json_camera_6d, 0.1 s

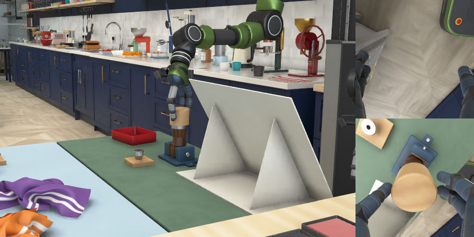R 5 -17 1493, 1 98 19, 41 -18 89, 64, tips 0 -41 146, 12 40 147, -12 40 146. L 494 127 1272, 0 98 18, 62 -14 77, 126, tips 0 75 145, 12 -74 147, -12 -74 147. Base. Camera 1204, 0 -98 -18
{"right": {"position": [0.005, -0.017, 1.493], "rotation": [-0.913, -0.066, 0.403, 0.409, -0.180, 0.895], "gripper": 0.064, "thumb": [0.000, -0.041, 0.146], "index": [0.012, 0.040, 0.147], "middle": [-0.012, 0.040, 0.146]}, "left": {"position": [0.494, 0.127, 1.272], "rotation": [-0.786, -0.115, 0.608, 0.619, -0.142, 0.773], "gripper": 0.126, "thumb": [0.000, 0.075, 0.145], "index": [0.012, -0.074, 0.147], "middle": [-0.012, -0.074, 0.147]}, "base": [0.000, 0.000, 0.000]}

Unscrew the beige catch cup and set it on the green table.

{"right": {"position": [0.004, -0.018, 1.490], "rotation": [-0.765, -0.118, 0.633, 0.644, -0.137, 0.752], "gripper": 0.064, "thumb": [0.000, -0.041, 0.146], "index": [0.012, 0.040, 0.147], "middle": [-0.012, 0.040, 0.146]}, "left": {"position": [0.494, 0.128, 1.272], "rotation": [-0.786, -0.115, 0.608, 0.619, -0.141, 0.773], "gripper": 0.126, "thumb": [0.000, 0.075, 0.145], "index": [0.012, -0.074, 0.147], "middle": [-0.012, -0.074, 0.147]}, "base": [0.000, 0.000, 0.000]}
